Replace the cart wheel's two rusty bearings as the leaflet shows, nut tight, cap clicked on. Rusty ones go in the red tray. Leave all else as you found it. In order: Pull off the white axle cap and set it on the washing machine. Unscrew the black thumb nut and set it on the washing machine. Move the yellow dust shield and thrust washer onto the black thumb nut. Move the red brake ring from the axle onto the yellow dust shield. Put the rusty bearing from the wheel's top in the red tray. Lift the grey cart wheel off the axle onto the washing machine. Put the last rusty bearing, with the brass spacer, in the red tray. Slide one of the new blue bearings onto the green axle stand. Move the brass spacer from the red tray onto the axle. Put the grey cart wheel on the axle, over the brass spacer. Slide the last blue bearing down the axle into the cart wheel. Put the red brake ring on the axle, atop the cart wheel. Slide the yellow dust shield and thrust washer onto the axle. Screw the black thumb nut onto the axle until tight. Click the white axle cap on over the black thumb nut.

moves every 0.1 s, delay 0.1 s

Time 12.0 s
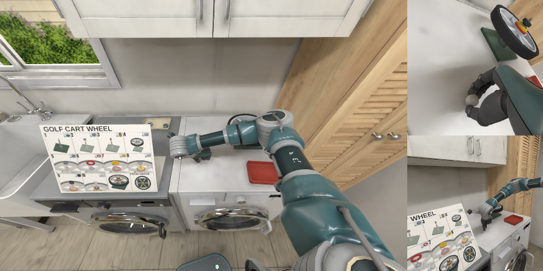C545 R497646348503600501576497565017t515530624i524562625m506563625r490542558l479541553e553570321

R500504499
hold
Ri500496499m500496499
Rt500505499i500497499m500497499
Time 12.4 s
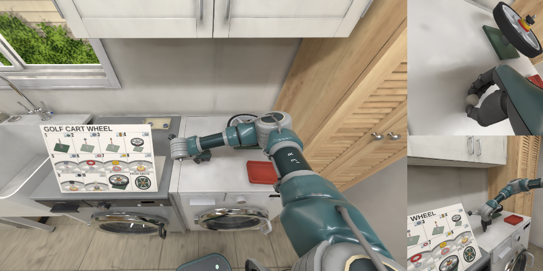C545 R497648348502600502576497565017t515531624i524562626m506563625r490542558l479541553e553572321

R500500499t500501500i500499500m500499500
R500499499t500499500i499501500m500501500
Rt500498500i499502500m500501500
Rt500498500i500502500m500502500
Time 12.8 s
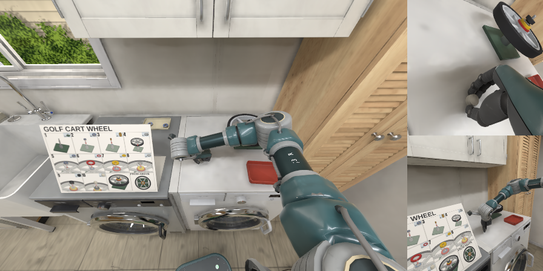C545 R497648348502600501576498565019t515530624i524563626m506564626r490542558l479541553e553572321

Rt500497500i500502500m500502500
R499496498t500493500i500507499m500507499r500499502l500499501
R499484499t500487500i500510499m500509499r500498503
R501471500t500491501i500508500m500507500r500497504l501498503
